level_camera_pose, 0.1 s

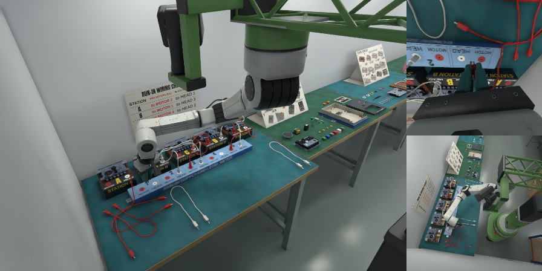R -287 703 792, -20 96 18, -67 0 -75, 12. Base. Camera 812, -3 53 85, 100 5 0
R428676448480596518433500425012 B500500500

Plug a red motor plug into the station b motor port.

R425674462464589529437500423000
